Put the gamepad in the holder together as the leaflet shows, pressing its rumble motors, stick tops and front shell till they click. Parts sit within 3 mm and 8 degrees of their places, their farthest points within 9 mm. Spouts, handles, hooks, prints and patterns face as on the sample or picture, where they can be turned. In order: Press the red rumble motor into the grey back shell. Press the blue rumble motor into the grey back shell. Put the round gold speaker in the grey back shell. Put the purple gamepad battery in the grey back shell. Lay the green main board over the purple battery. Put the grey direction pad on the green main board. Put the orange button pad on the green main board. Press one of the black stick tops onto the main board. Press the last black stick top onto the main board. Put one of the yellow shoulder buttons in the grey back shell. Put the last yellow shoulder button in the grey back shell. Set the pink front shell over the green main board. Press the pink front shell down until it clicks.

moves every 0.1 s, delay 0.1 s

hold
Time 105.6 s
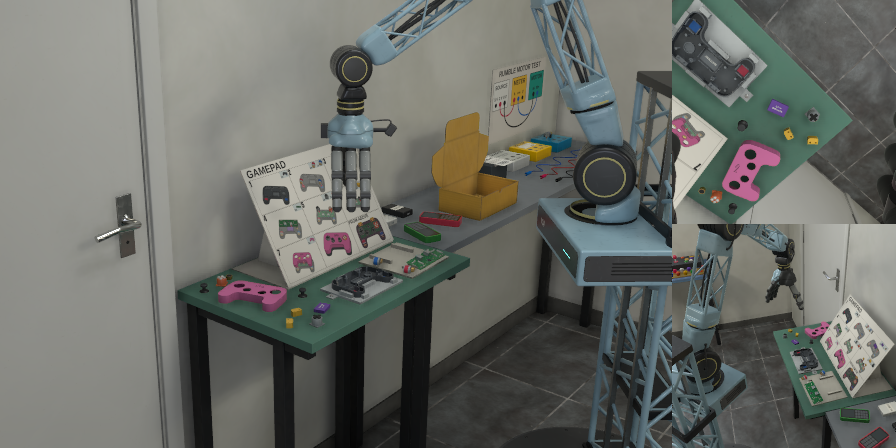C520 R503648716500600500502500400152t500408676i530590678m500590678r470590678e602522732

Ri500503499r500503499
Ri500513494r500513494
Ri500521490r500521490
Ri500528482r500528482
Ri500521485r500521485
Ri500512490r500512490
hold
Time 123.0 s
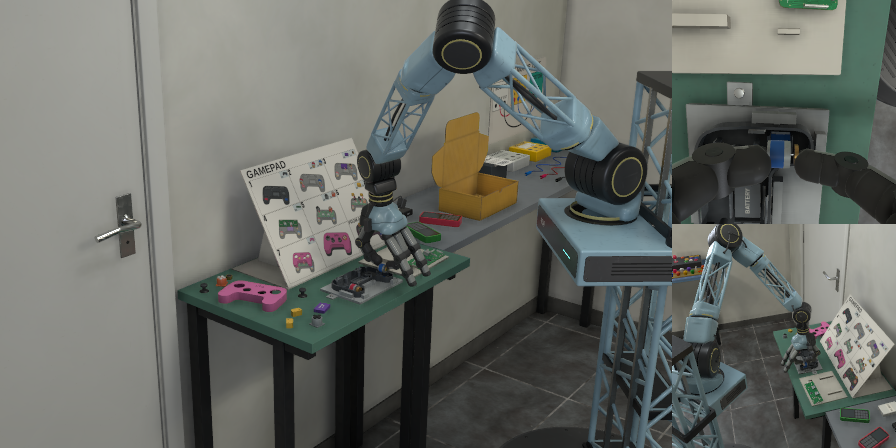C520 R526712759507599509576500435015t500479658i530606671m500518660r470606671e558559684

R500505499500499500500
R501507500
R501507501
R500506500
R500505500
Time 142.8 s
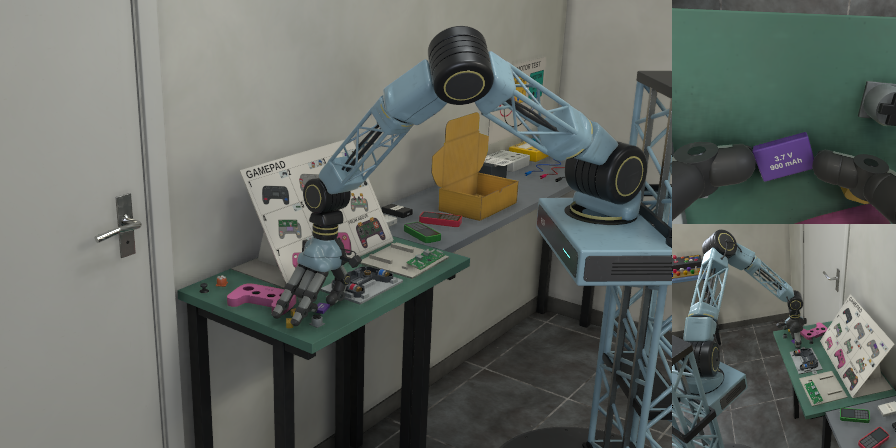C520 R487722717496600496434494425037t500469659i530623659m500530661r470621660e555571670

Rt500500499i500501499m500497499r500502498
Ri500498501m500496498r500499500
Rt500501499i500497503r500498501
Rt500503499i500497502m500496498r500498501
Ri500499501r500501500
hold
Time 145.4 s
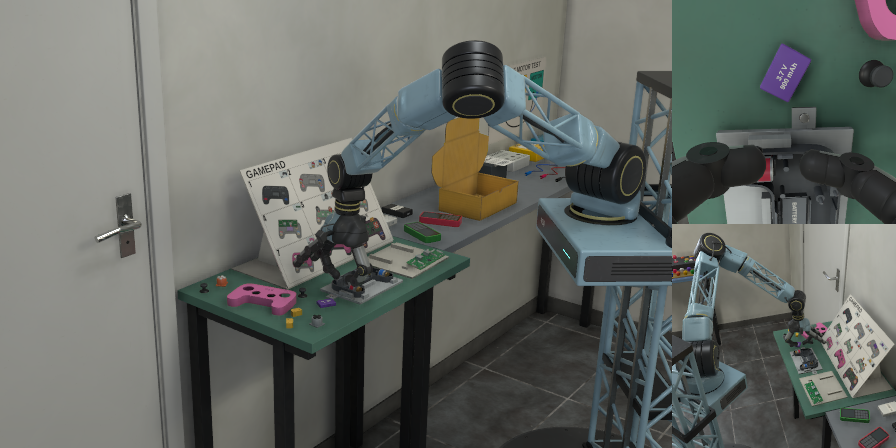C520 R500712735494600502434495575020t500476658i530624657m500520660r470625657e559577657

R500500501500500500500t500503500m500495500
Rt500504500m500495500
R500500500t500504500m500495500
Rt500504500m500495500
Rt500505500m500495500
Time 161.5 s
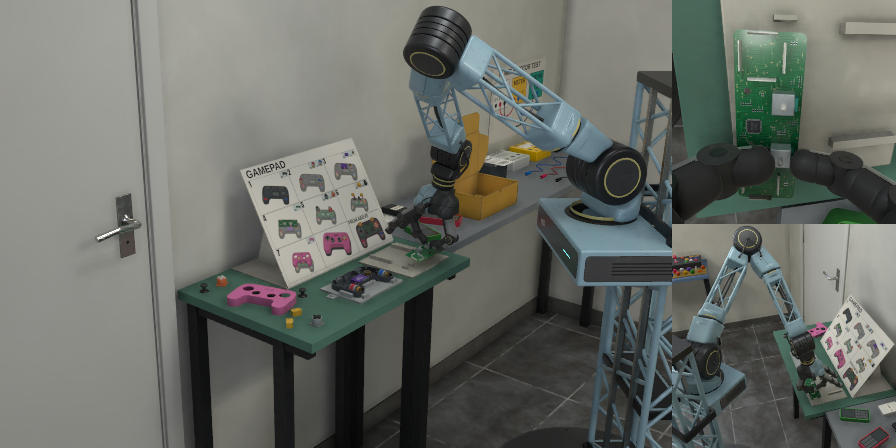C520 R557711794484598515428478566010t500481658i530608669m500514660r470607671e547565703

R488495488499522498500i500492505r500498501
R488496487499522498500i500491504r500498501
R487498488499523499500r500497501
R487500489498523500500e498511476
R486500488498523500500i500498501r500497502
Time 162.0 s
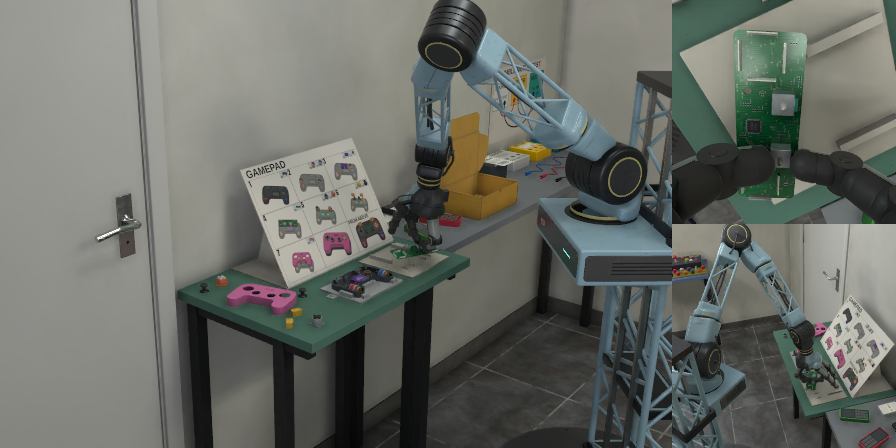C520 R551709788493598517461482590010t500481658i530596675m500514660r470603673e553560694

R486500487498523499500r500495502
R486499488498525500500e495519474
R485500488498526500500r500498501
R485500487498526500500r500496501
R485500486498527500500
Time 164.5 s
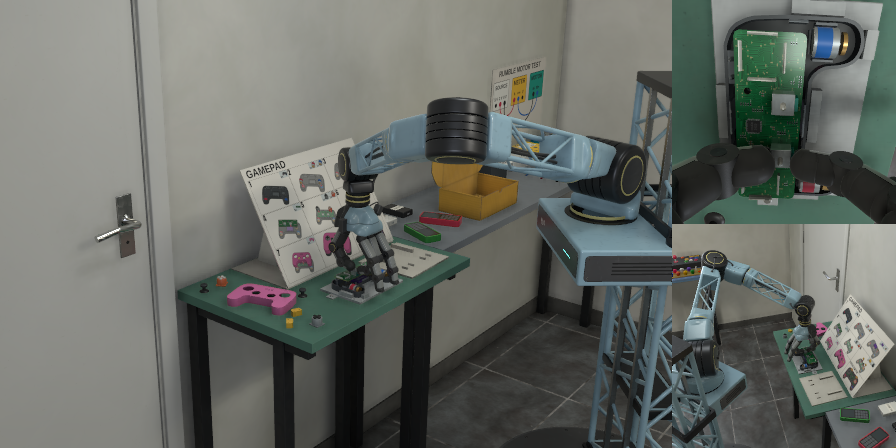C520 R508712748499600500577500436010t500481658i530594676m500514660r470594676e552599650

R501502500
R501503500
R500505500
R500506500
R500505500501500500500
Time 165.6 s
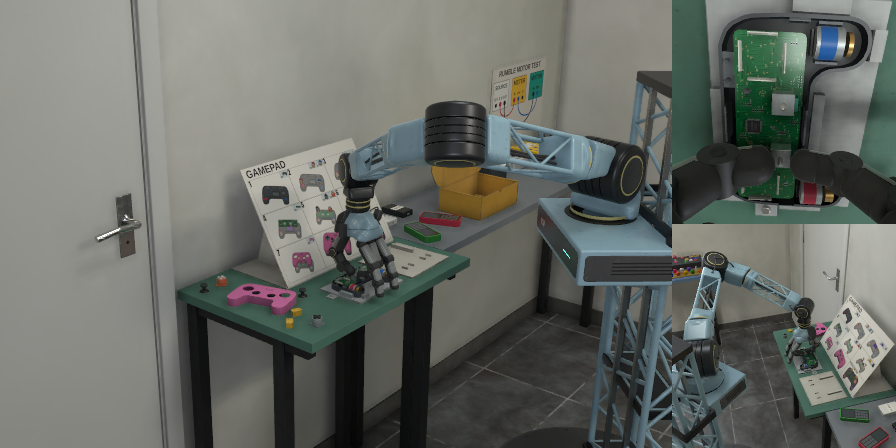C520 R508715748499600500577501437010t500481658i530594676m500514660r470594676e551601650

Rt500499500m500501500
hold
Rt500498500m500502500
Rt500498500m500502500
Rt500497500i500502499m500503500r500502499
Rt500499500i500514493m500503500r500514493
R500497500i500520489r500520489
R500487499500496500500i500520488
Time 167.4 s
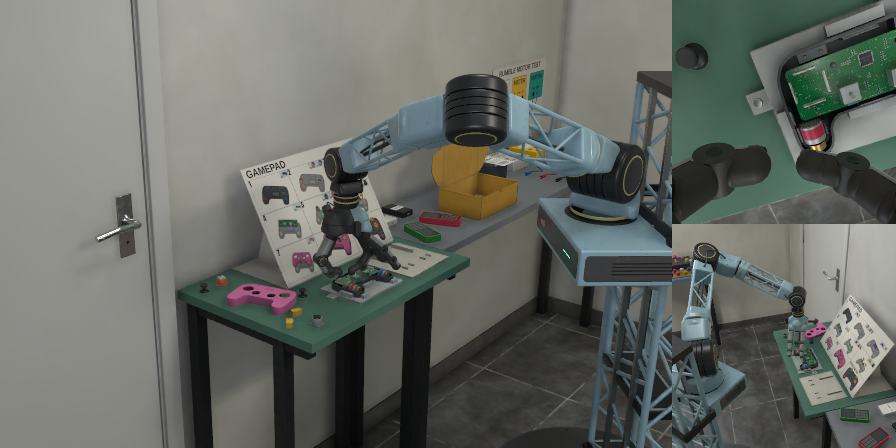C520 R501707732500600500585500553016t500479658i530623658m500519660r470624657e560588647

R490500478500452500500e507486502
R489500478500452500500e507486502
R489499478500452501500e506487503
R490500477499452500500e506487503
R490500478500452500500e505487505
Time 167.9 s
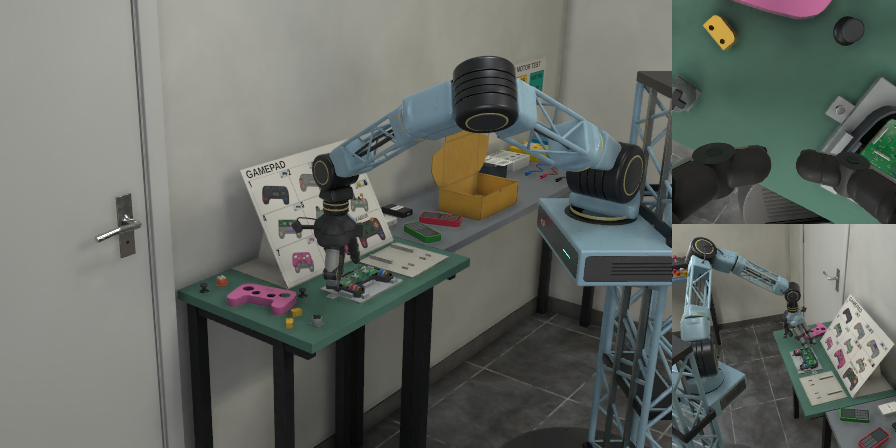C520 R495707720500600500508500600016t500479658i530625657m500519660r470625657e564580647

R490500479500452500500e504486507
R490499478500452500500e504486508
R490500478499452500500e503488508
R490500478499452501500e502488508
R490500479500454501500e501489508
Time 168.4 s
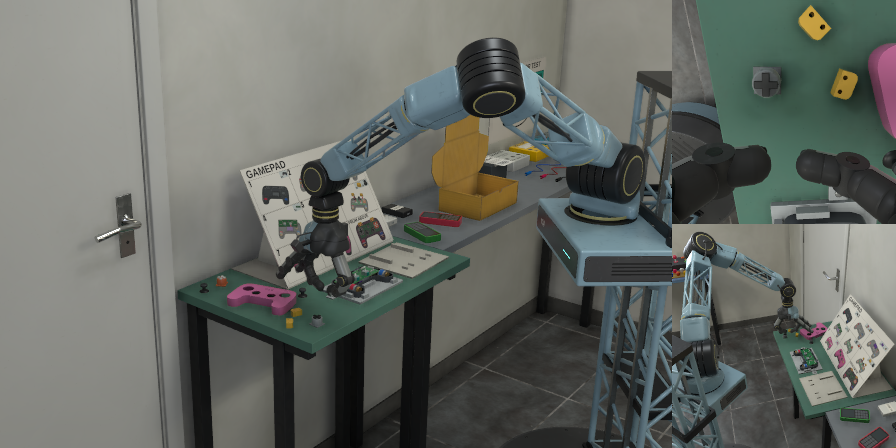C520 R488707706500600500419500559016t500479658i530625657m500519660r470625657e566572652

R490500481500457500500e500490509
R493505486500467500500e498496508
R495509491500479500500e497500505
R499507495500489500500e497501502
R500503498e499500501
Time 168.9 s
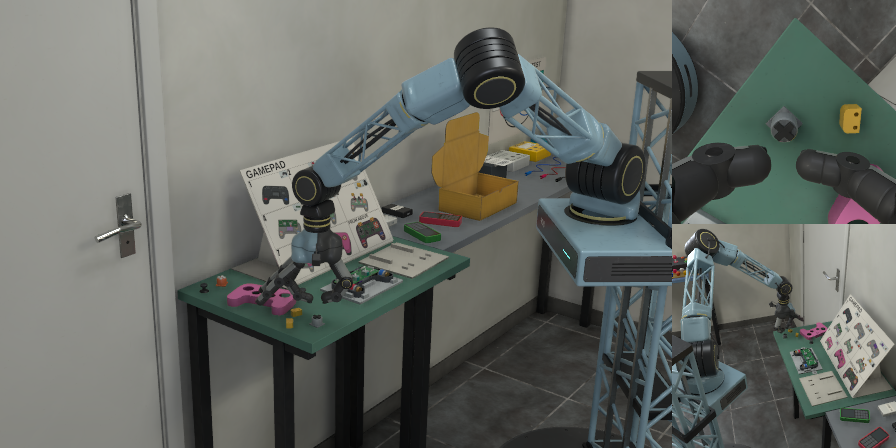C520 R485709698500600500400500502016t500479658i530625657m500519660r470625657e566570655

Re500500500
hold
Rt500499500m500501500
R500505501t500496500m500504500
R500511501t500495500m500505500
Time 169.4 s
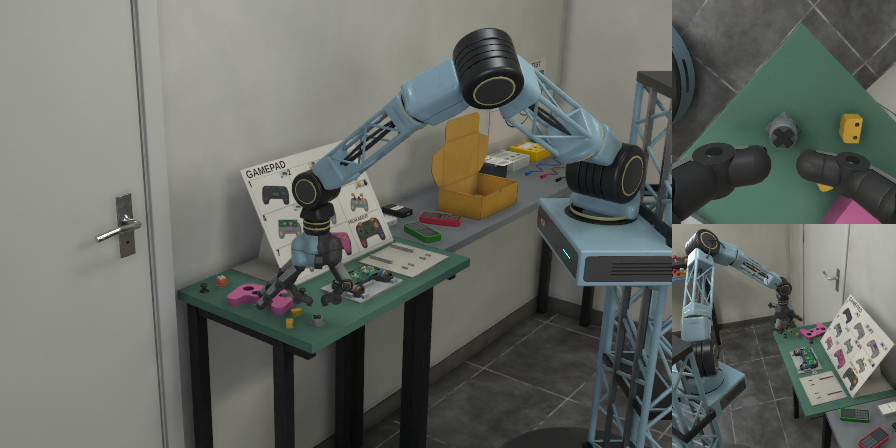C520 R485711698500600500400500499018t500478658i530625657m500520660r470625657e565571655

R500514501
R500515500
R500513500
R500510500
R500505500
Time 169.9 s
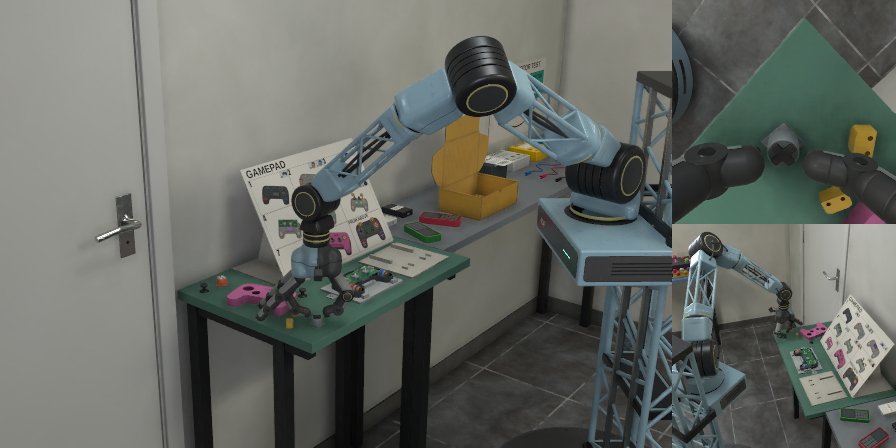C520 R484718698500600500400500499026t500474658i530625657m500524660r470625657e562574655

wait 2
R500500500t500502500m500498500
R500501500t500506500m500495500
Re500502498
Rm500495500
Rt500503500m500494500
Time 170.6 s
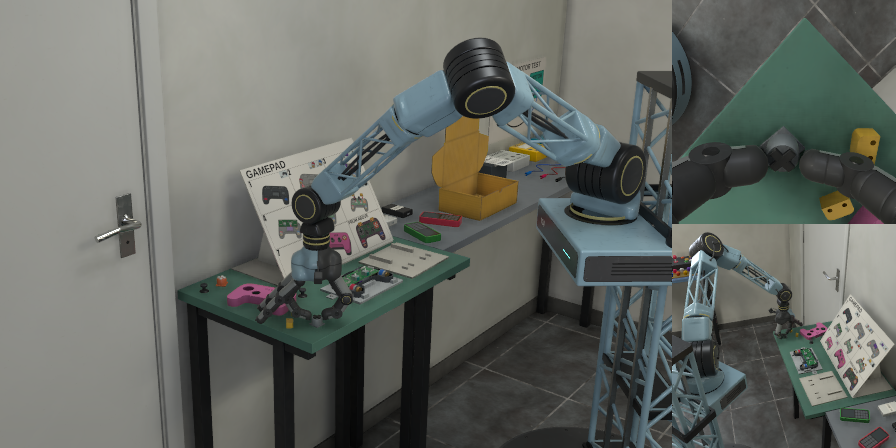C520 R484719698500600500400500500018t500479658i530625657m500520660r470625657e562575655

Rt500498500m500498499
R500498500t500500498i500497503m500496497r500498502
R500488500t500501498i500493506m500495497r500494505
R501477502500498500500t500504498m500495498r500491508
R504473512500488500500i500492506r500491507e508479511
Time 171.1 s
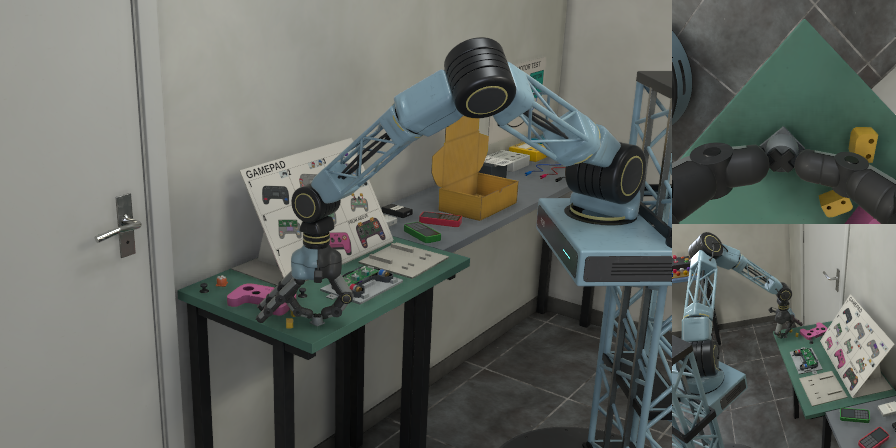C520 R484717698500600500400500499017t500477658i530623659m500518660r470623659e562574655

R508476523500477500500i500492506r500492506e505475520
R510486531499469500500i500492506r500493505e500476529
R512495536500465500500i500492505r500492505e495480534
R512500537500464500500i500492505e493482536
R512499536500464499500i500493504r500494503
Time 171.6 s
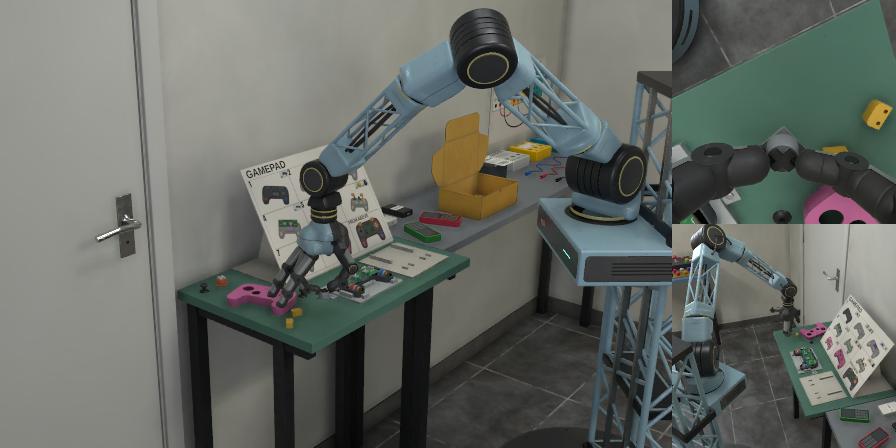C520 R489707711499600500410499456017t500478658i530611668m500518661r470611668e564562667

R512499537500463500500i500493504r500494503
R513500537500463500500i500494503r500494503
R513500538501463500500e497488538
R512500537501463500500e498490536
R512500535500464500500e498490537
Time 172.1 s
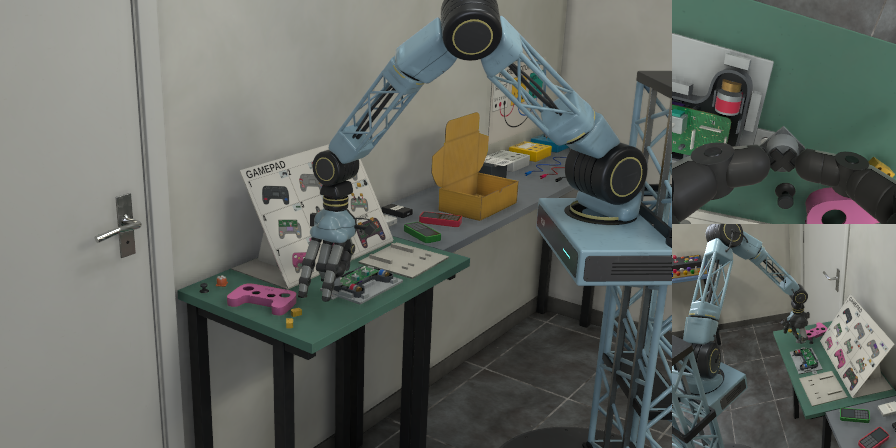C520 R496707733499600500467500406017t500478658i530601673m500518661r470601673e561551694

R510502531500469500500
R507507522500479500500
R504509512500488500500
R502506504500495500500
hold
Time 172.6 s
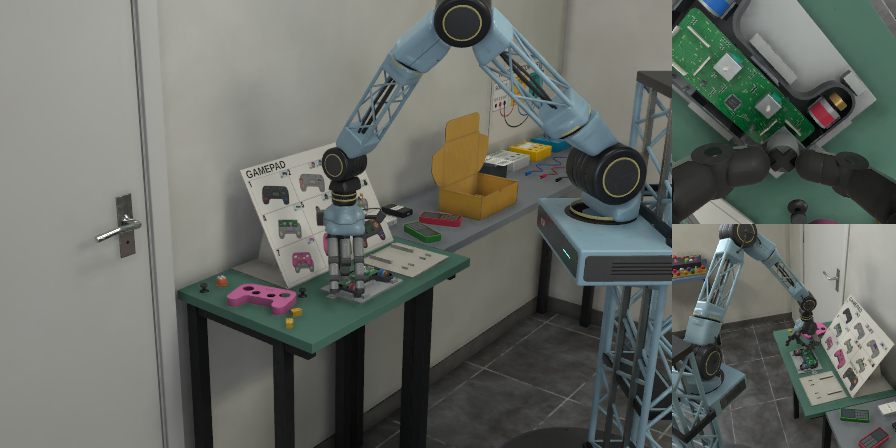C520 R500710745499600499509499400017t500478658i530600673m500518661r470601673e560550706

hold
hold
R500501500
R500502499501499499500
R500504499
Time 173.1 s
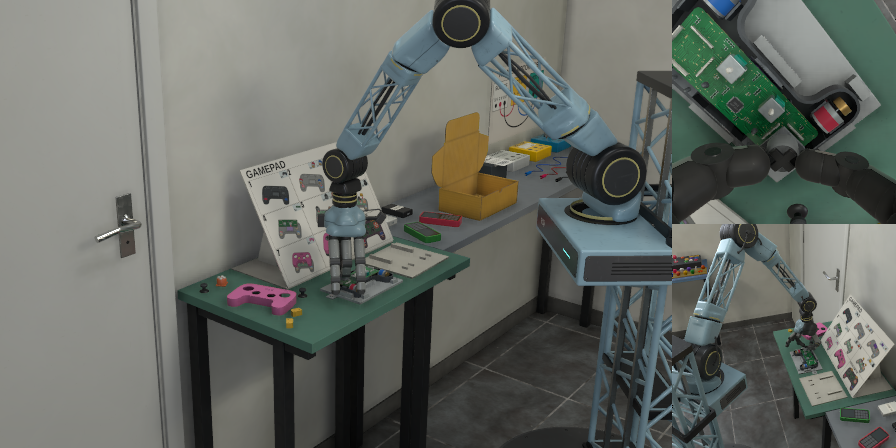C520 R500711745500600500510500401017t500478658i530600673m500518661r470601673e559550706

R500505500500500500500
R500504501
R500503500
hold
hold
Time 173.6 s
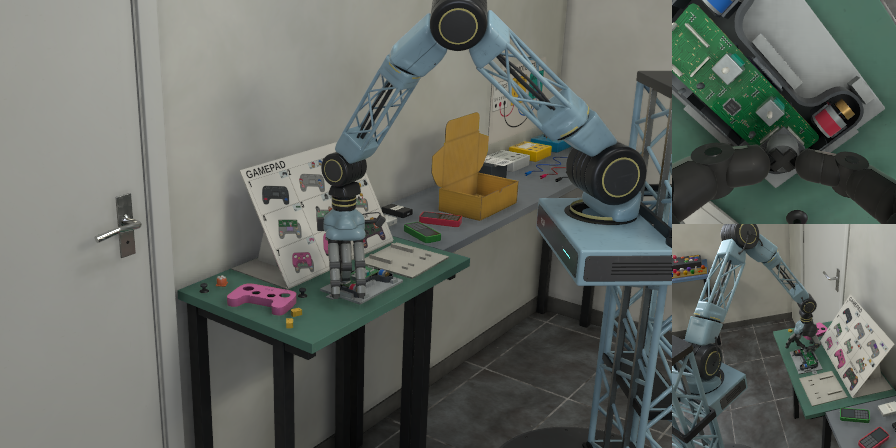C520 R500713745500600500510500401017t500478658i530600673m500518661r470601673e558551706

hold
Rt500502499m500497499
R500501500t500499500m500499500
Rm500501500
hold
Rt500498500m500502500
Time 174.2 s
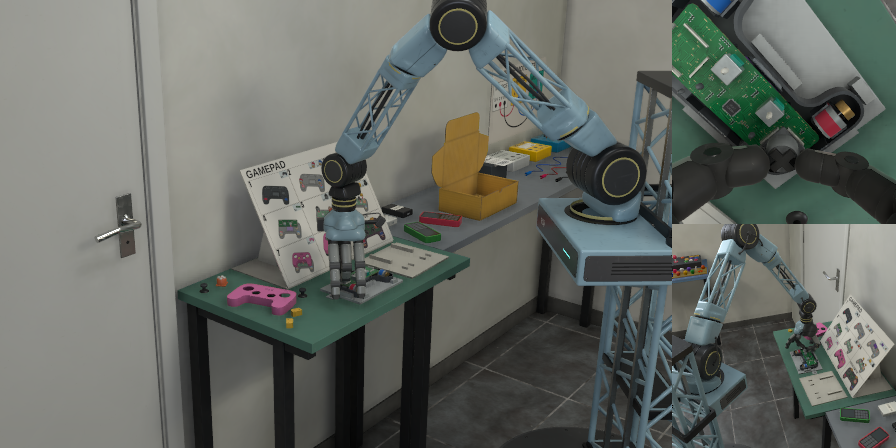C520 R500713745500600500510500401019t500477658i530600673m500519661r470601673e558552706

Ri500502499m500503500r500502499
Rt500498500i500513493m500504500r500512493
Ri500516490r500518489
R500497500i500516489r500518488
R497487499500501500500i500512490r500512491
R490479496500503501500i500509492m500500499r500506494
R474482489500506501500i500506495r500505496e502502484
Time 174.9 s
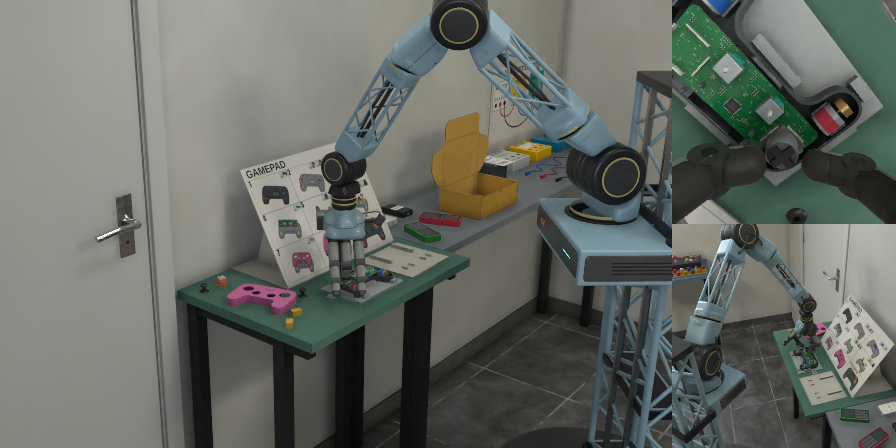C520 R500711745500600500509500400024t500476658i530618662m500523661r470620661e559550706

R459490482500510501500i500504497e491514478
R450497479500513502500e485522478
R448499481500513502500r500504496e482525480
R447501483500513503500e481528482
R445501484501514503500r500503497
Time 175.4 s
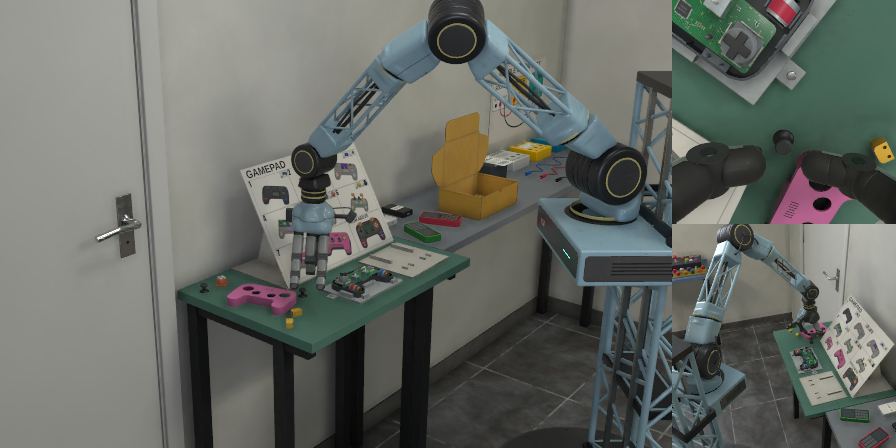C520 R475705735497600500488500401024t500475658i530625657m500522660r470622659e553561694

R446501488501514503500r500504496
R445500494500514503500
R445501501500514504500e477536499
R445501509501513504500e477538503
R451501521501512503500e477536514
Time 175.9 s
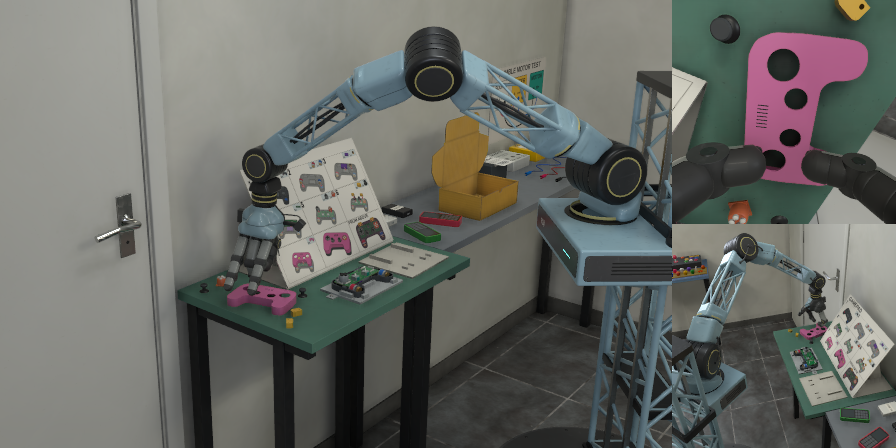C520 R445705732493600503462500408024t500475658i530625657m500522660r470622660e540581691

R457501534501510503500e478533524
R466502542500507504500e482527529
R475504543500505503500
R485509533500503502500
R492514520500502502500
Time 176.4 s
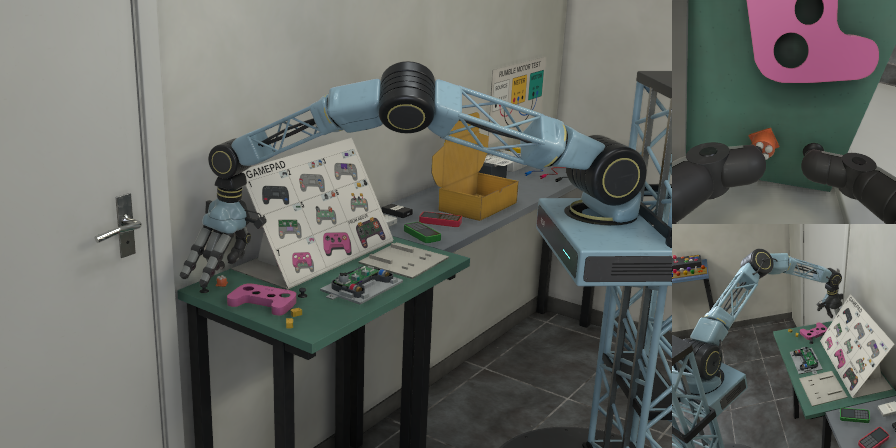C520 R426707750491599506448500414024t500475658i530625657m500522660r470622660e531596705

R496510508
R499504503501500501500
hold
hold
R500505501t500499500m500502500
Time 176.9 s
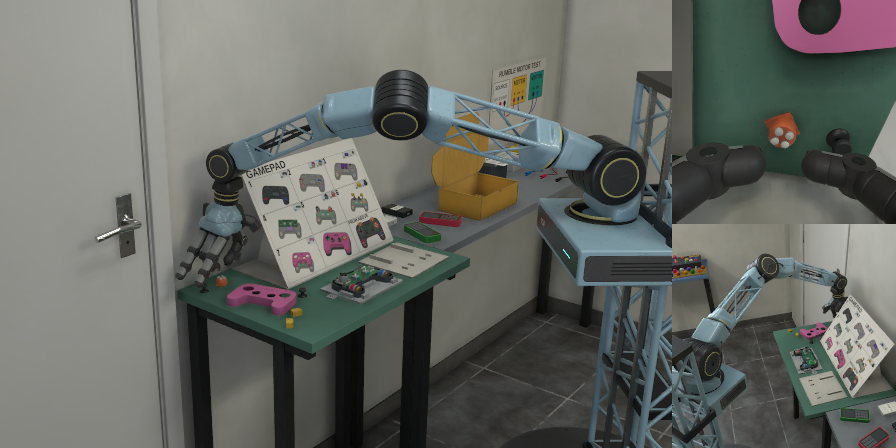C520 R424710753489599506447500415024t500475658i530625657m500522660r470622660e530598706

R500512502
R499515501
R498514501t500499500
R499511500
R500509500
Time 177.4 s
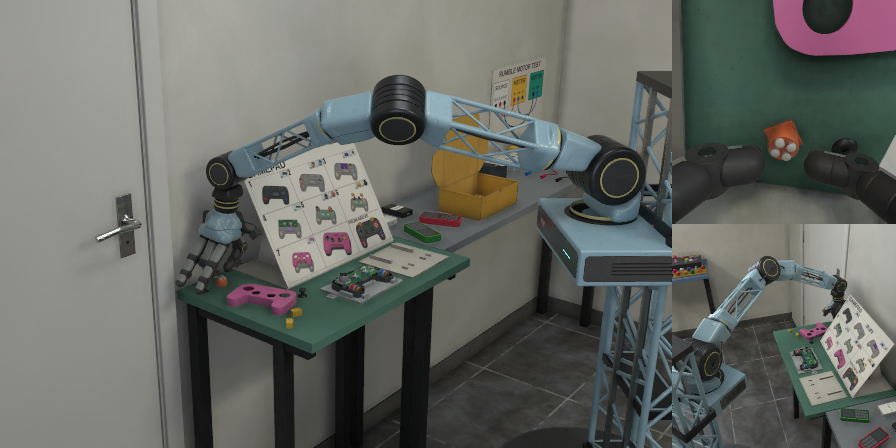C520 R424717754489599506447500415026t500474658i530625657m500524660r470622660e528603707

R500505500
hold
hold
hold
Rt500504500m500497500r500503497
R499500501t500505500m500495500
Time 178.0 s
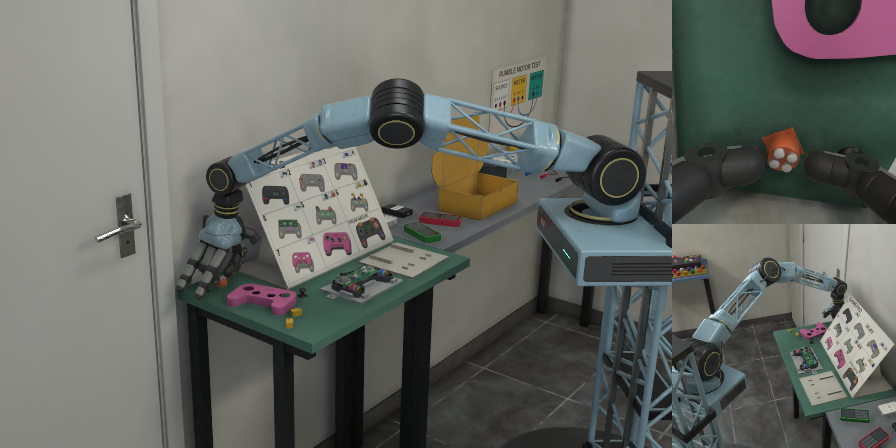C520 R424719754489599506447500415027t500474658i530625657m500524660r470622660e528603707

hold
Rt500504500m500495500
Rm500495500
Rt500499500m500499500
R500499500t500499499i500498501m500497498r500503497
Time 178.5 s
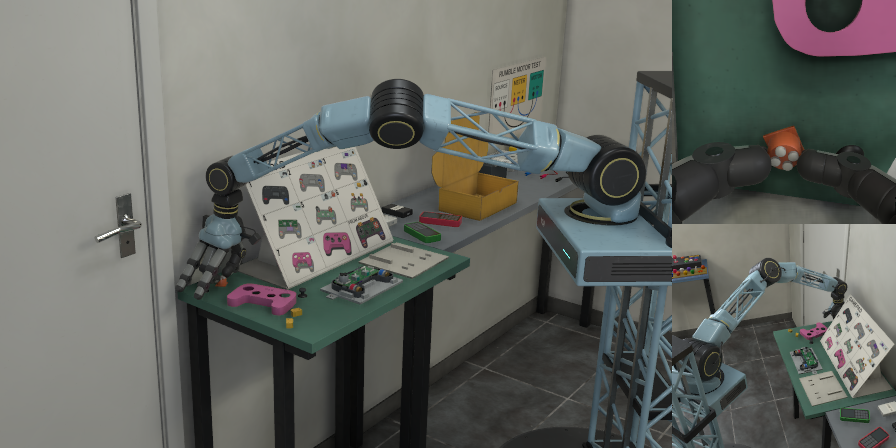C520 R424719754489599506447500415017t500479658i530625657m500519661r470621661e528603708

R501489499t500501498i500493506m500496497r500499501
R504476496i500493506r500496503e506484492
R512468485500499500500t500504499i500492506m500496499r500494504e511473482
R519471471500498500500i500492506r500494504e516466473
R526481461500497500500i500492506r500492505e519466468
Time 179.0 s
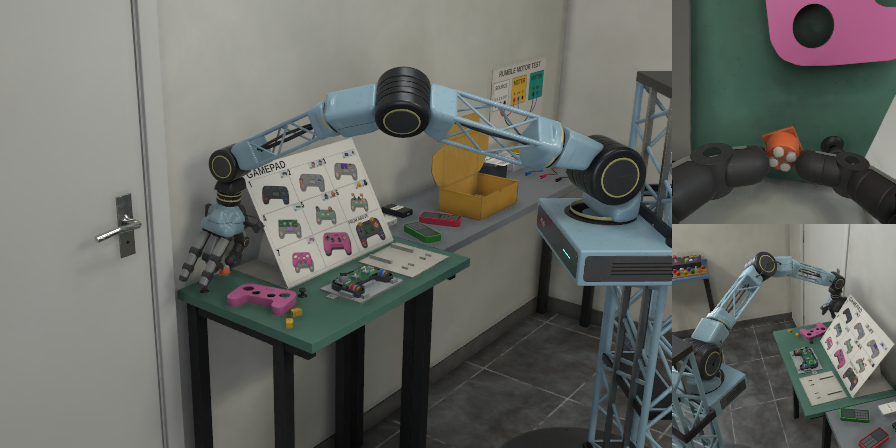C520 R428707748488599506449499414017t500478658i530615664m500518660r470614665e533592701

R532492457500495499500i500492505m500495498r500492505e522468466
R541498463500492499500i500492505r500492505
R549499475500489499500i500492505r500492505
R555499491500486499500t500503498i500493504r500493504
R556500504500483499500e525461507
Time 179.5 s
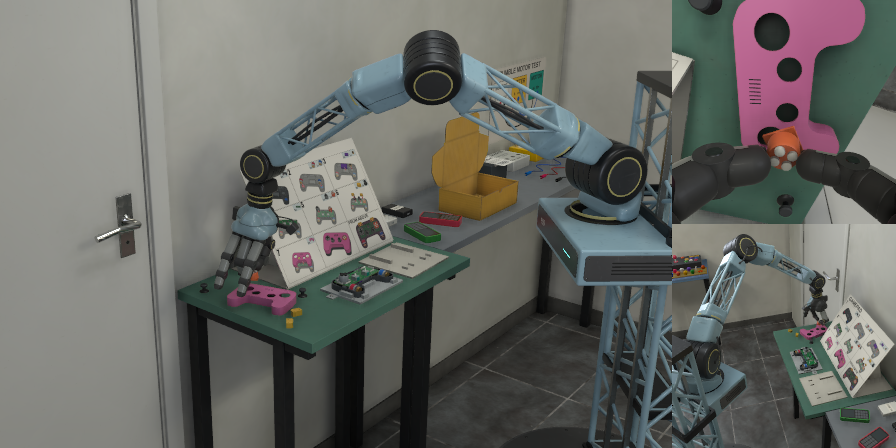C520 R452705732487599504464499407017t500479658i530604672m500519660r470603672e547571690

R556500513500482499500e522464516
R555500519500482499500e521465525
R553499524500482499500e519467532
R551500527500482499500e518471536
R550500529500482499500e517474538
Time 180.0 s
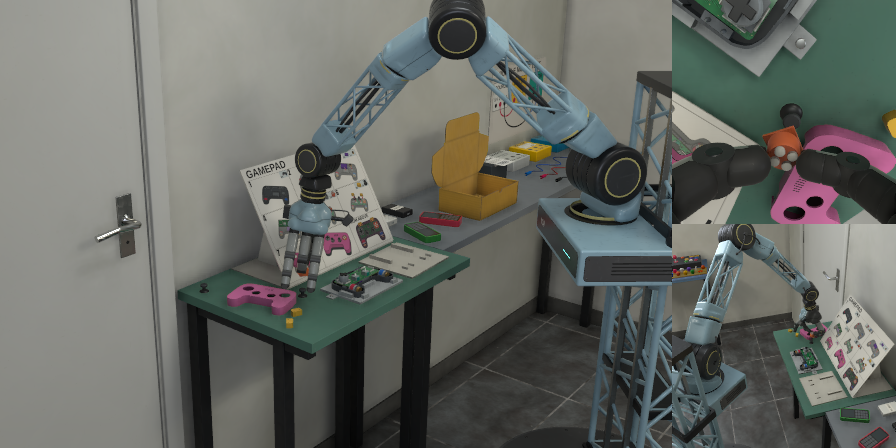C520 R481705742486599500499500400017t500479658i530601673m500519660r470601673e559551704

R550500530500482499500e518477540
R549499531500481499500e518480541
R548500532500481499500
R544501531500483499500
R539504528500485499500
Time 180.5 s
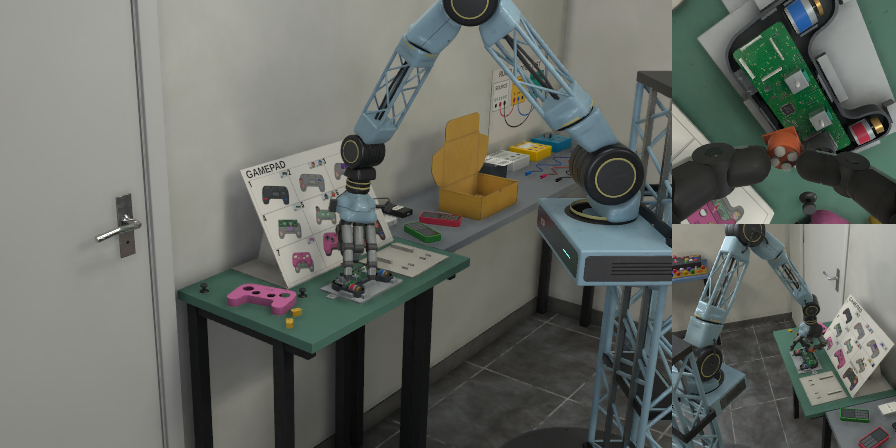C520 R505705757487599497530501405017t500479658i530601673m500519660r470601673e567542722

R528510519499489499500
R515515511499494499500e500504527
R506511504e498505515
Re499502504
R500499499
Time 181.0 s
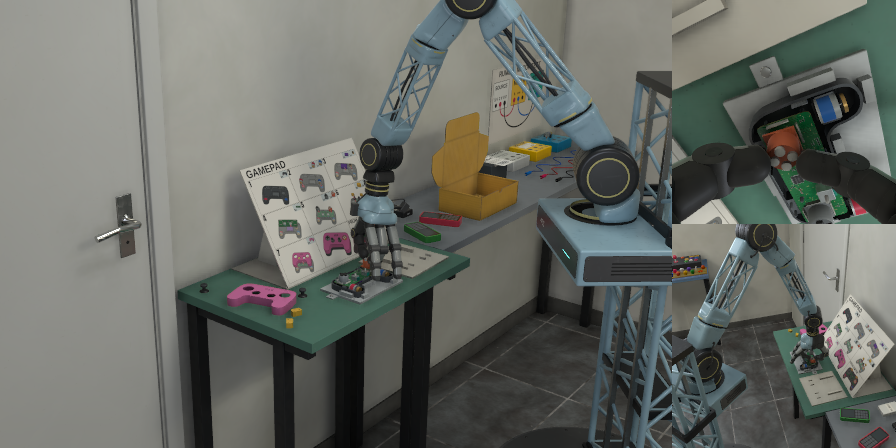C520 R516710764489599494544500410017t500479658i530601673m500519660r470601673e571540738

hold
hold
hold
R500501500501498500500
R500503501501497500500e500501507
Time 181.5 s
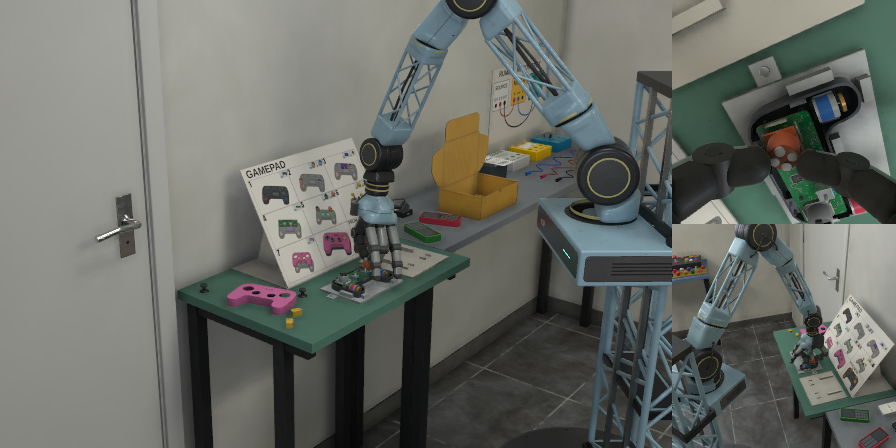C520 R516710765489599495544500410017t500479658i530601673m500519660r470601673e571541738

R500504500500498500500e501501511
R500504501e500502509
R500504500e500502507
R500503499e500501507
hold
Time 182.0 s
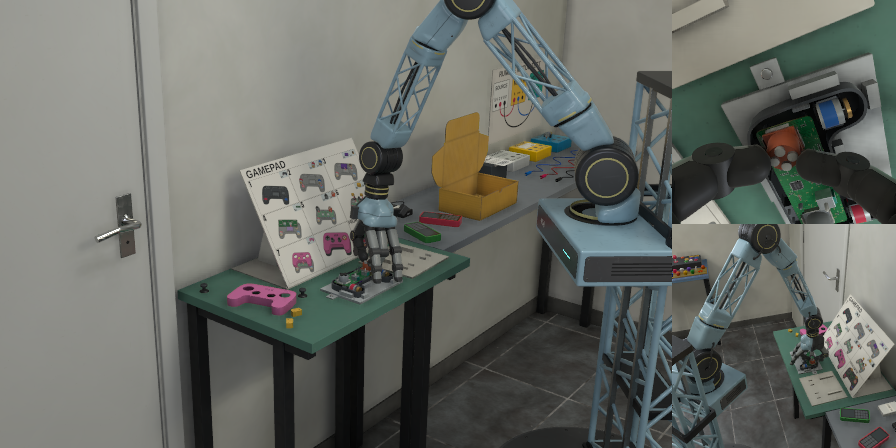C520 R516712764489599495546500411017t500479658i530601673m500519660r470601673e571541742

hold
hold
R500501500t500502499i500499501m500495498
Rt500501500i500499500m500498500
Rt500499500i500500499m500501500e502500507
Ri500501500
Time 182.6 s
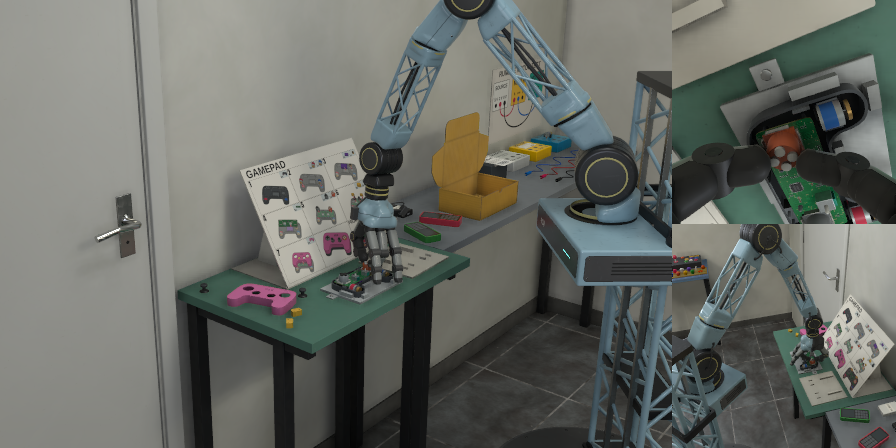C520 R516713765489599495546500411017t500479658i530601673m500519660r470601673e571542743

Rt500498500m500502500
Rm500502500
Rt500497500i500510494m500503500r500512493
Rt500498500i500514491r500516490
R499497500i500515490r500516489
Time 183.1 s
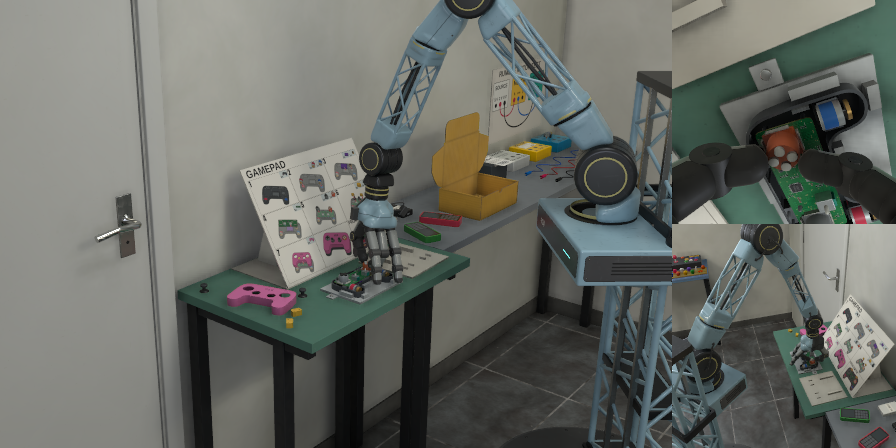C520 R516713765489599495546500411022t500476658i530606671m500521660r470606671e571542745

R498487498i500514490r500514490e510493500
R494478495i500510492r500510492e515488499
R480481486501501499500i500507494e503495488
R465491477501502497500
R456498470502503496500
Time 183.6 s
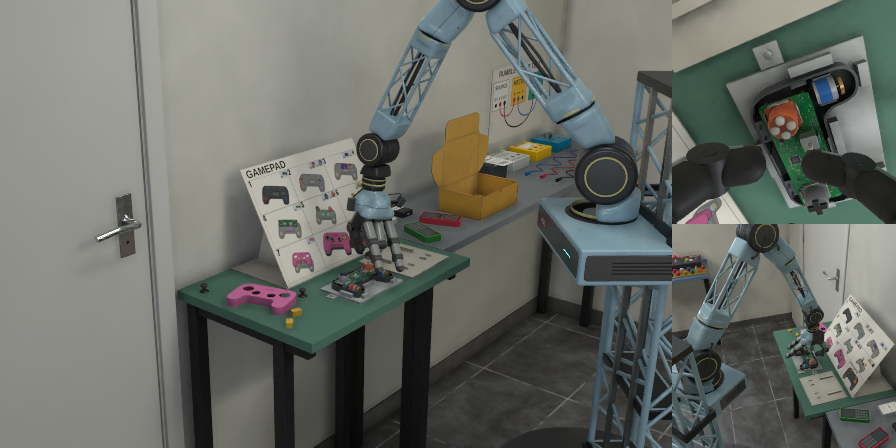C520 R512706762489599495545501411024t500475658i530623659m500522660r470623658e575538743

R455499469502503496500i500501499r500501499
R455500469502503497500
R455501470502503497500
R457501471502502497500e477521470
R462502474501502497500e479522474
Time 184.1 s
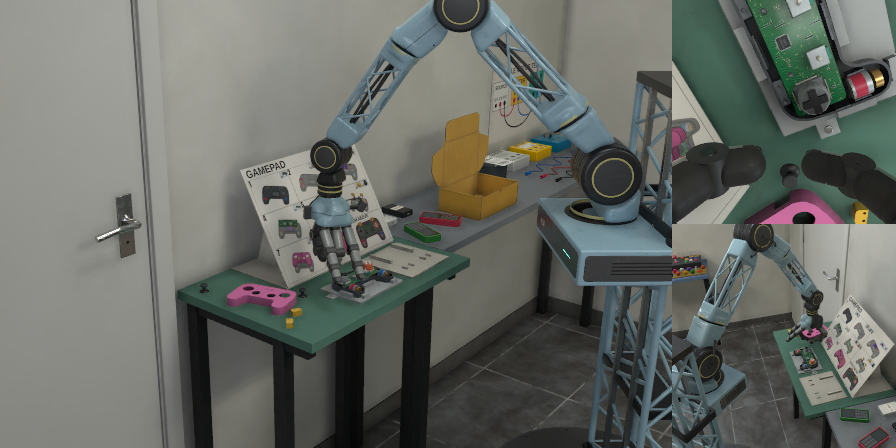C520 R485705744497600499540500408024t500475658i530625657m500522660r470625657e559550722

R474509482
R487515492501501500500
R496511497
hold
R500500500
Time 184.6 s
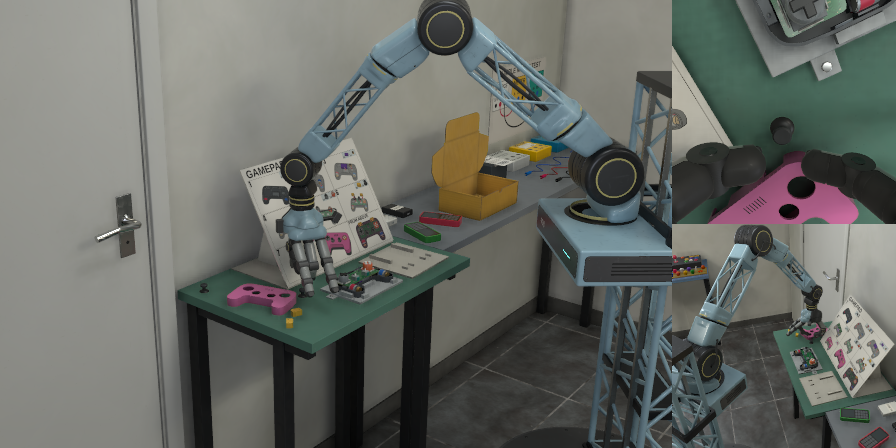C520 R475710737500600500538500408024t500475658i530625657m500522660r470625657e553557718

hold
R500501500t500502500m500498500
R500506501t500502499i500499501m500497498r500499501
R500511501t500504498i500495504m500493497r500495504
R500515501t500501500i500500499m500499500r500500501
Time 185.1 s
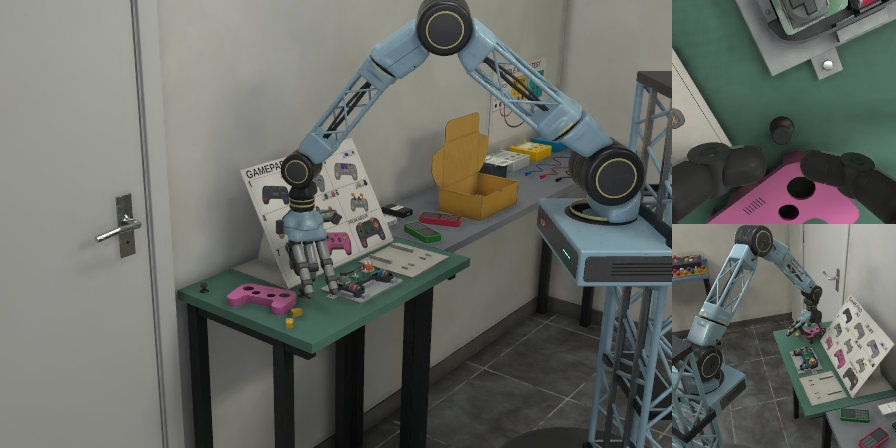C520 R475712737500600500538500408021t500476658i530624657m500520660r470624657e551558718

R500515500t500502499i500498502m500497499r500498502
R500512500t500500501i500503497m500503502r500503498
R500508500m500502501
R501504500
hold
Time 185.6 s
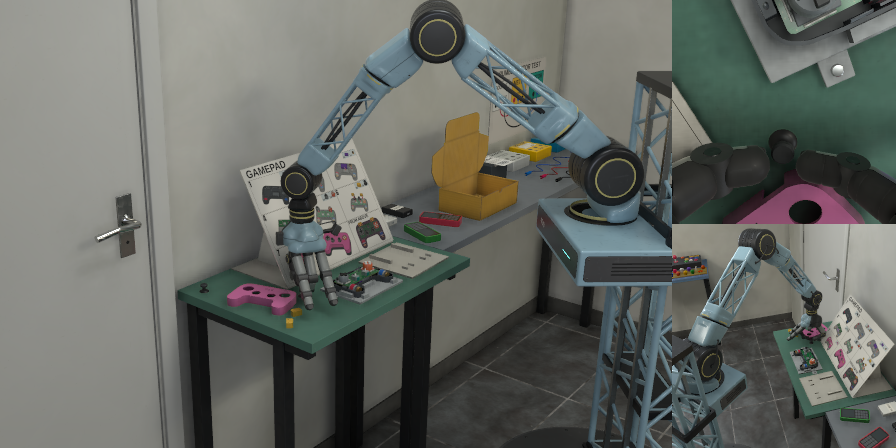C520 R475718737500600500538500408018t500478658i530622659m500519660r470624657e549561719

R500500500i500503497
Ri500503497
Rt500502500i500506495m500498500
R500501500t500505500m500495500
R500502500t500505500
Rt500504500i500503497m500495500
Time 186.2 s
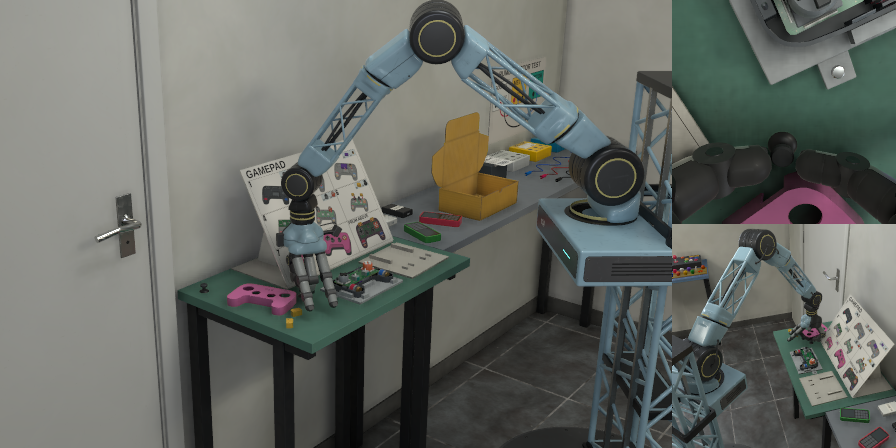C520 R475719737500600500538500408012t500481658i530624658m500516660r470625657e549562719

Rt500504500m500495500
Rt500499500m500499500
Rt500500499i500500499m500497498r500498501
R500498500t500501498i500497502m500496497r500495505
R500487500t500503498i500496503m500495497r500493506
